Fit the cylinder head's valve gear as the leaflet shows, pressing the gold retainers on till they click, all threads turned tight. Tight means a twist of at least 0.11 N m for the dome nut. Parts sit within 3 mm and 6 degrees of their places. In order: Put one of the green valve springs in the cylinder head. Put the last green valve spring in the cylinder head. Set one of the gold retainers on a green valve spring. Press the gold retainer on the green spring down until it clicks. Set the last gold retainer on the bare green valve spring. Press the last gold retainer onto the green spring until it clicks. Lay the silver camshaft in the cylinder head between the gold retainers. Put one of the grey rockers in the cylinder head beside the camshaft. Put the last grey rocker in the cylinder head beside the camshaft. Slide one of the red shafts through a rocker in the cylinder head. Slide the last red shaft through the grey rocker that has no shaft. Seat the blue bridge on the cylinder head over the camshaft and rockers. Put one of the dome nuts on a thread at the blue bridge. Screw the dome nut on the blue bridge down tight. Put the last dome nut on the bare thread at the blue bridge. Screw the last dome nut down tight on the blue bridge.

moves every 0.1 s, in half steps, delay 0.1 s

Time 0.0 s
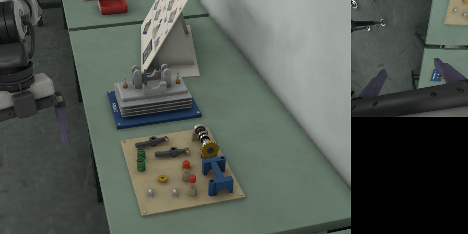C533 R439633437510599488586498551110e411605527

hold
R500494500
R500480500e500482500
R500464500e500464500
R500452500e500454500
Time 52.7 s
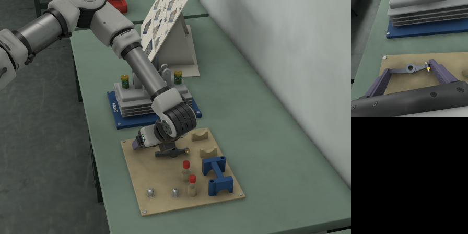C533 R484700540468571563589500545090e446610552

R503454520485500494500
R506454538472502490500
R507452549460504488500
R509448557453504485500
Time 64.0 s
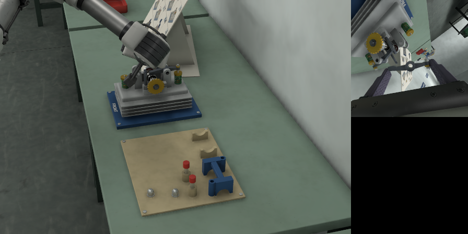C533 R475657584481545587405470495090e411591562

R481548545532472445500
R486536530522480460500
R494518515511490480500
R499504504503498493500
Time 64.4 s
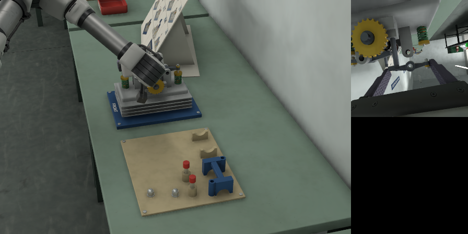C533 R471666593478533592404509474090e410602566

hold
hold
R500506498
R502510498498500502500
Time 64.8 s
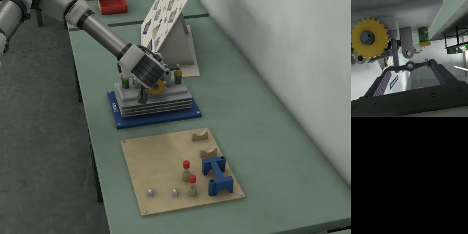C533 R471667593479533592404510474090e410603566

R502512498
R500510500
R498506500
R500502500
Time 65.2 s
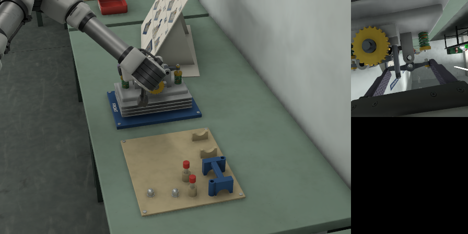C533 R471669593478533592404509474090e411604566

hold
hold
R500508500
R500516500
R500518500
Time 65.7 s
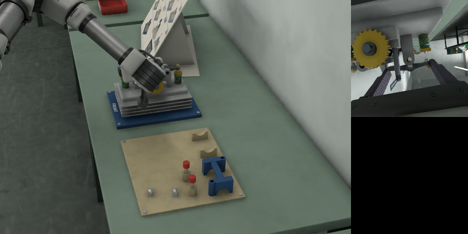C533 R471671593478533592404509474090e411606566

R500514500
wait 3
R500500500500500500510
R500500500500500500508
hold
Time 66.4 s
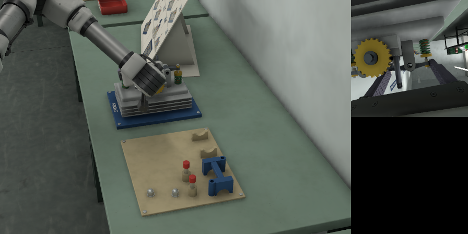C533 R471672593478533592404509474090e412607566

hold
hold
hold
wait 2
R501486492
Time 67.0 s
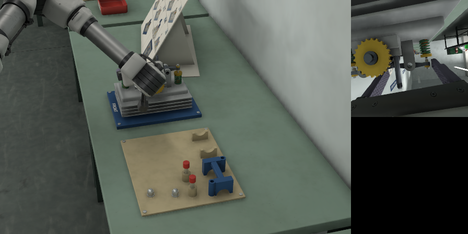C533 R471672593478533592404509474098e412607567

R504470483500500498500
R506456475495500495500
R511452468488502490484
R519460453473506480500
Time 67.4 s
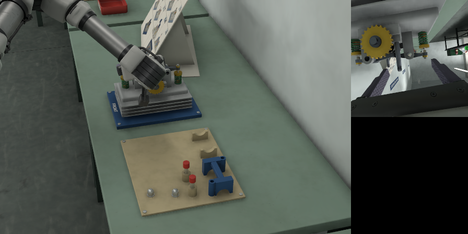C533 R472666588480537591404511474098e411604566

R529478435457508470460
R535506422448508463460
R538530415444508462460e458546516
R539542411440508463460
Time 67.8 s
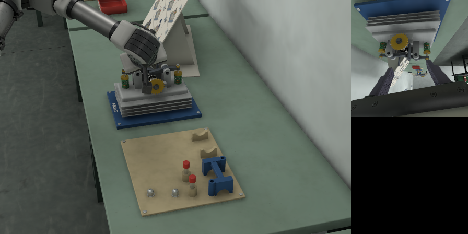C533 R479663574497566575407525474069e403604567

R539540409438506465471
R539538409436504465500
R539536407434504467500
R538536405435504469500
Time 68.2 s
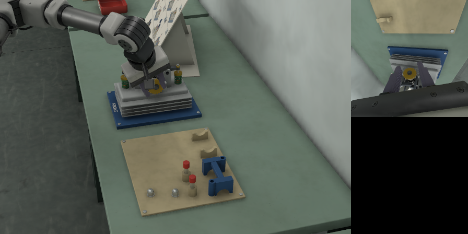C533 R487672555520590538414535464032e395619570

R538534403433504474500
R536530404432504476500
R534528404430504478500
R534526406431504482500
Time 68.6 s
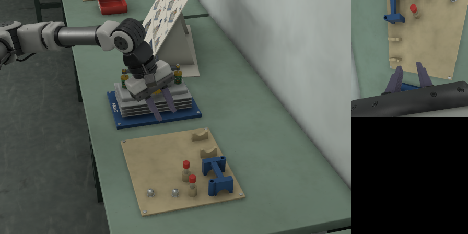C533 R495678534539592492419530450033e390641569

R534524406431506484500
R532522406431506486500
R529518413433506488500
R524512430446504490500
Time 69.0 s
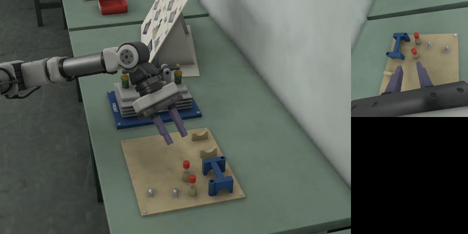C533 R502684514547571448419511442033e389665562

R517508451461504494500
R508504474479502497500
hold
hold
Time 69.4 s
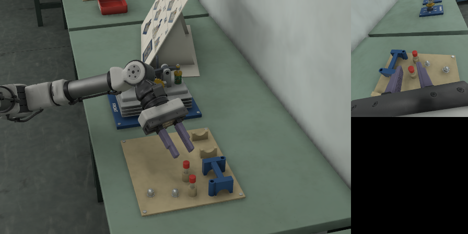C533 R506685505549554431418500442033e391679554

hold
hold
hold
R498502500
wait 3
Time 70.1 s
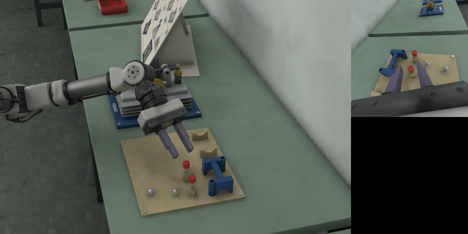C533 R505685505549554432418500442033e390679554

R505508495
R509518491498500498500
R508522489
R505518491
R503514493
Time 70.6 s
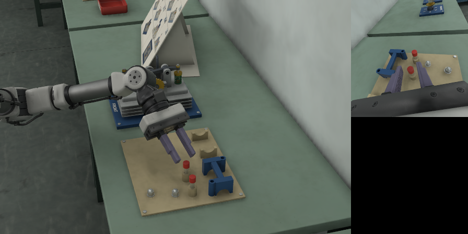C533 R507689504549553431418500442033e391681552

R503512495
hold
R502502500
R500500500500500500468
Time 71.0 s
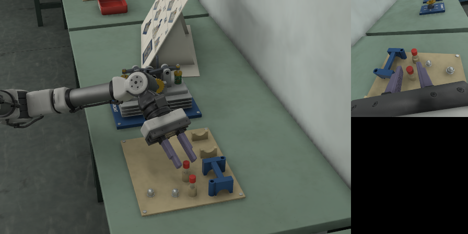C533 R507691503549553431418500442033e391682551

hold
hold
hold
hold
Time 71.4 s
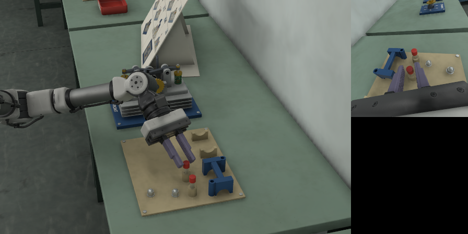C533 R507691503549553431418500442017e391682551

hold
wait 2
R500484500
R500466500
R500454500e512486510
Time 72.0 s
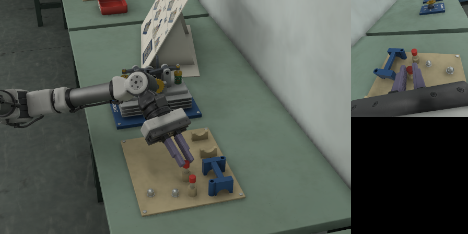C533 R507690503549553431418500442015e391682552

R501452504502500500500
R497464523513502506500
R492480544526506512500
R491492562537508517500
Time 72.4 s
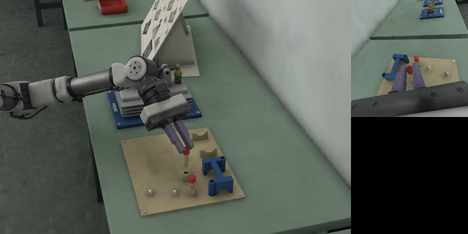C533 R507680506547559434418502443015e395672559

R491500572543508520500
R490502578546508521500
R490504578548508521500
R488502581548508521500
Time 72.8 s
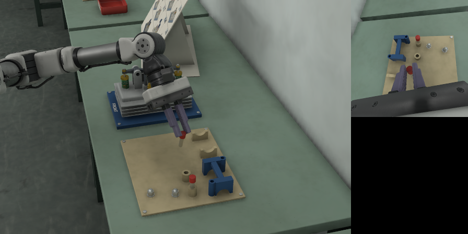C533 R505680519535580451414506449015e399656565

R488500581546508521500
R488498581546508521500
R490498580548510521500e531428505
R490498580548510521500e532436499
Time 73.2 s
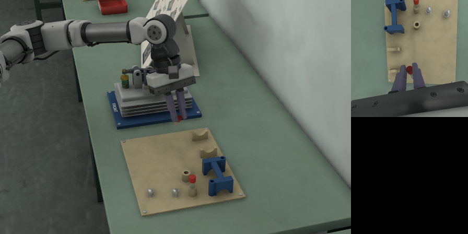C533 R502679537518596480410508457015e405638569

R488496581546508521500
R488494583546508521500
R488496583548508521500
R490492580548508521500
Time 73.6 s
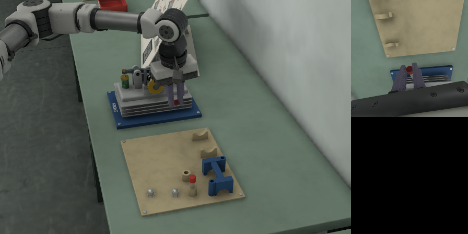C533 R500678554502599513406506465015e411625569

R492490578546508521500
R492488568539508518500
R494490554530506514500
R496494529517504508500
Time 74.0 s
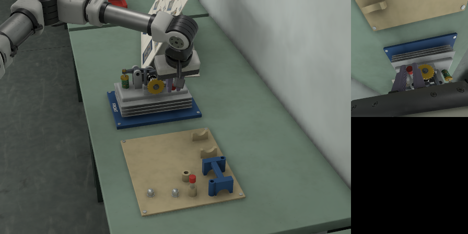C533 R497676571489589545404502472015e417615567

hold
R500500500502500500500
hold
R500496500
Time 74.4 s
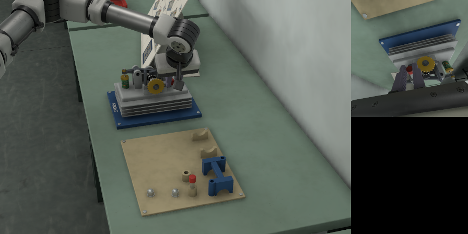C533 R497675575486584552404501474015e419613566

R500496502
R499500506502500500500
R497502509
R497502509
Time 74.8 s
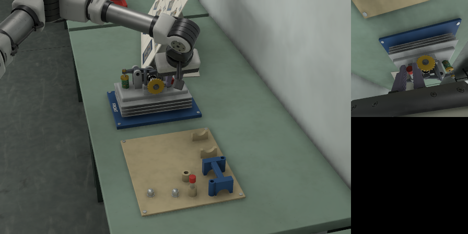C533 R497675575486584552404501474015e419613566

R499500508
R498500510
hold
hold
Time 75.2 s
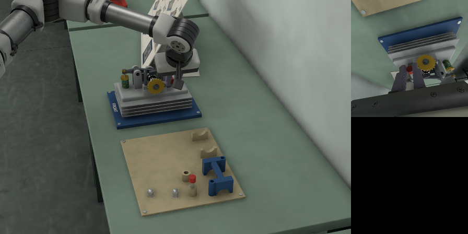C533 R497675576487584552404501474015e418613566

R500500500
R503500493
R503500491
hold
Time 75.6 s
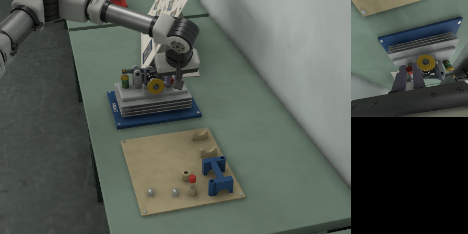C533 R497675576487584553404501474015e419613566

hold
hold
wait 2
R500502500
R502504498
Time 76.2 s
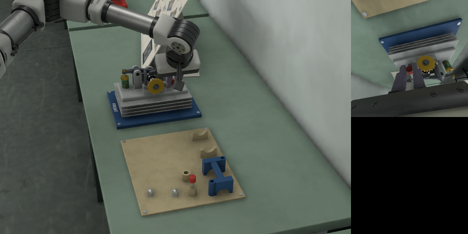C533 R497675575487584553404501474015e419613566

hold
R500500500
hold
hold
R498498502498500500500
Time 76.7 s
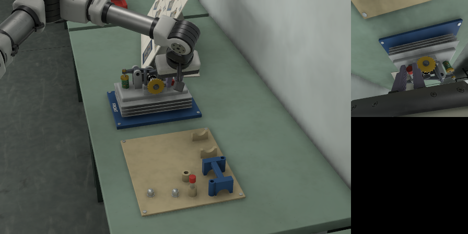C533 R497676575487584553404501474015e419613566

R497496507
R497498509
R497500509
R497500509
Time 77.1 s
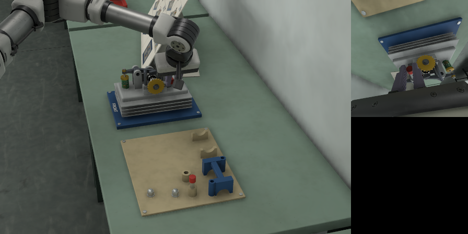C533 R497675576487584552404501474015e418613566

R499500508
hold
hold
hold
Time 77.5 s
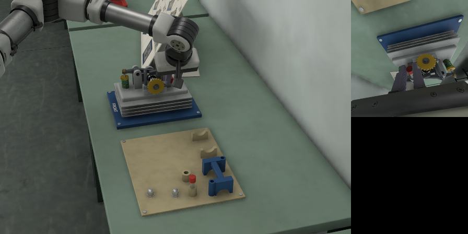C533 R496675577486584552404501474015e418613567

R497498509
R495498519
R494500525
R494500525
R493500521
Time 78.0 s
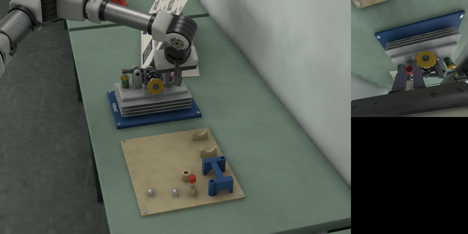C533 R495675581486584552404501474015e416613567

R495500519
R496500517
R498498512
R497498507
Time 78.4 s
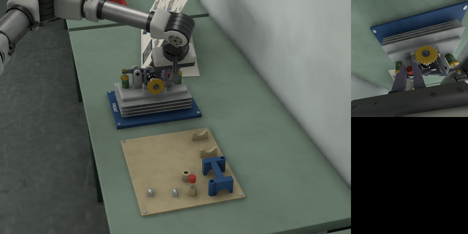C533 R494675585486584552404501474015e414613567

R498500502
R500500502
hold
R500500502500500500511
hold
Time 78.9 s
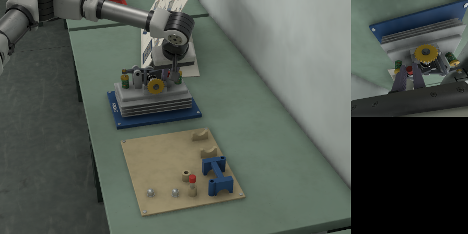C533 R494675586486584552404501474015e414613567

hold
hold
hold
hold
hold
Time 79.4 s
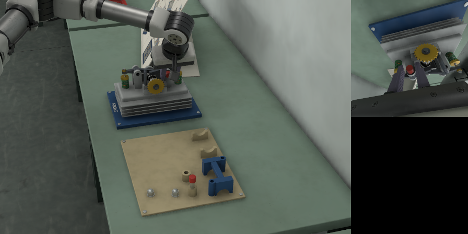C533 R494675586486584552404501474026e414613567

hold
R501482494
R504466485498502500500
R507464465494518501500
R509474440486536502500
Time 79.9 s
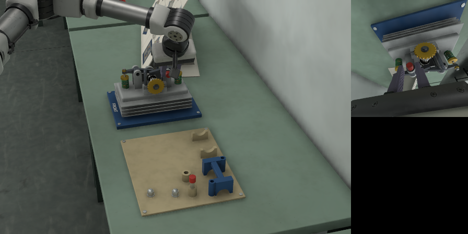C533 R495671584487585551403500476026e413610567

R514486417480556503500
R515498401474568502505
R516510392476574500500
R518518392479576497507
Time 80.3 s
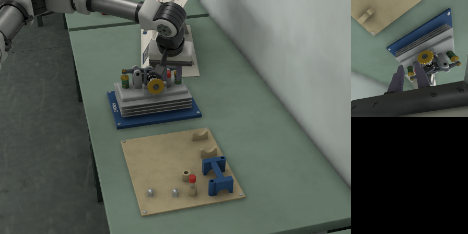C533 R497668568503591542401498512026e409609568

R518524392485578494500
R516528392490578489500
R518528392494578485500
R516526392495578482500
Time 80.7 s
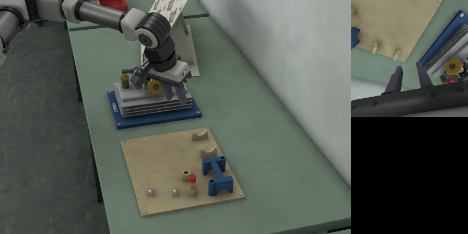C533 R501673545526594523424505564033e405615569

R516524392499576480500
R516524390500574476500
R516524390506574471500
R516524392509572466500
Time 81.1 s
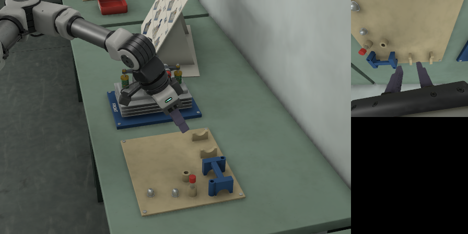C533 R505679521546589502472513595033e403624570

R514522393511570466500
R513520397511566466500
R510516418508552473500
R505512443505536481500
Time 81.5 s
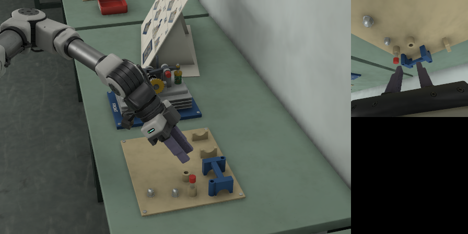C533 R509684498562576480526504597033e405634569

R502508471502520490500
hold
R500500500
hold
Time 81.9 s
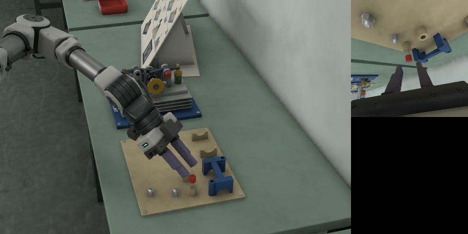C533 R509686491564571471542499591033e406637569

R502502500
R506516501
R510528499500498500500
R510528497
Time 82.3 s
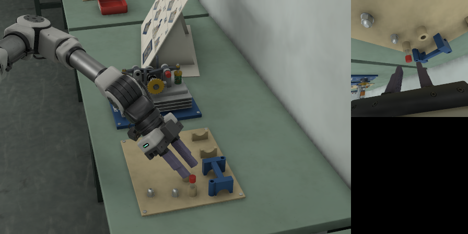C533 R510687491564571471542499591033e407637569

R506520499
R502510500
hold
hold
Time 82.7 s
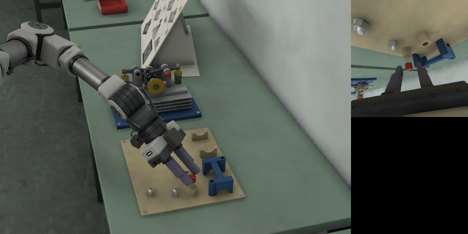C533 R511691490564571472542499591033e408641568

R500500500500500500468
hold
hold
hold
hold
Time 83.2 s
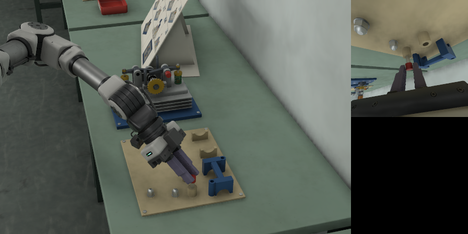C533 R511691490564571472542499591015e408641568

hold
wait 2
R500484500
R500466500
R500454500e505460505
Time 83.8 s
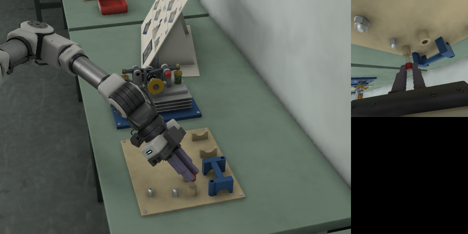C533 R511688490564571472541499591015e408639568

R500450502498498500500
R494450515492494503500
R487450534487490508500
R480446556479484511500
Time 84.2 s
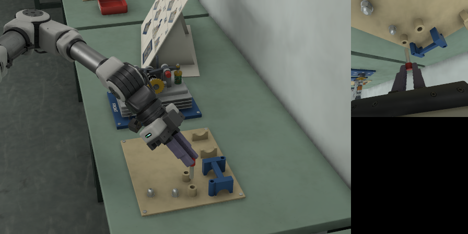C533 R510677494564571471537505593015e405631570

R475440573472476514500
R470440581466474517500
R468444586465474520500
R467458590465472521500
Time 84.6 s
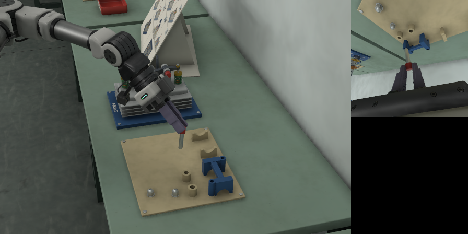C533 R504666508561571466521527594015e391627571

R466472594463470524500
R464484596463468524500
R464492598463468526500
R464496598464468528500
